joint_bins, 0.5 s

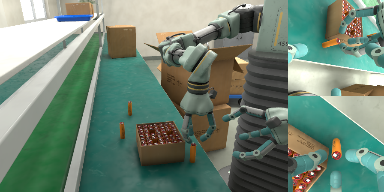R joints 69 33 -71 88 -148 118 141, 547 -191 847, 0 0 -100, 64 77 0, 32, tips 0 -23 147, 21 12 147, -21 12 147. L joints 56 23 -62 87 -104 59 -57, 545 -69 889, 9 -84 -53, 5 -53 85, 93, tips 0 55 147, 47 -27 147, -47 -27 146. Torso joints 345. Camera 1112 43 1223, -74 -56 -37, -60 80 -2

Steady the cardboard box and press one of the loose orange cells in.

119 125 128 122 125 118 129 22 128 131 127 125 126 127 131 126 127 128 128 128 128 128 128 128 167 128 128 128 128 128 128 128 128 128 128
